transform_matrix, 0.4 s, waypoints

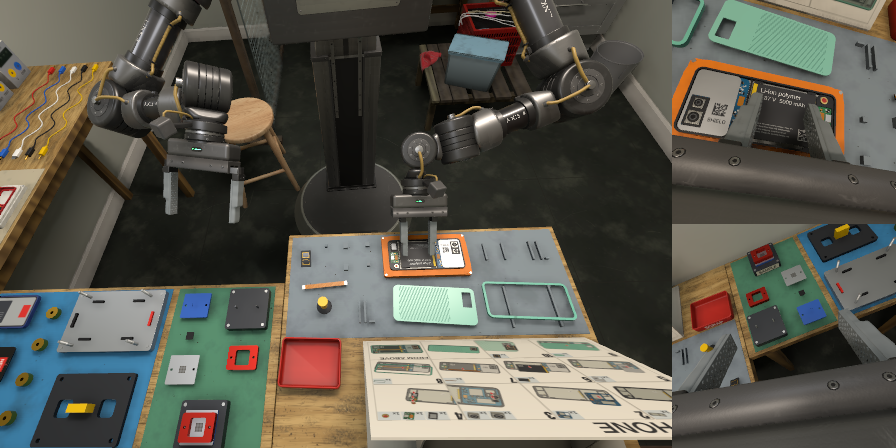R 541 -292 206, 74 -19 -64, -24 -97 1, 110. L 561 110 31, 77 -4 -64, -6 -100 0, 45. Camera 874 -42 675, -52 -3 -85, 5 100 -6
right matrix: 0.625 -0.237 0.743 0.541 -0.148 -0.971 -0.186 -0.292 0.766 0.006 -0.643 0.206; gripper: 0.110
left matrix: 0.636 -0.056 0.770 0.561 -0.035 -0.998 -0.044 0.110 0.771 0.001 -0.637 0.031; gripper: 0.045

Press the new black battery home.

right matrix: 0.627 -0.237 0.742 0.542 -0.148 -0.971 -0.186 -0.292 0.765 0.007 -0.644 0.206
left matrix: 0.636 -0.048 0.771 0.565 -0.030 -0.999 -0.037 0.096 0.771 0.001 -0.636 0.039
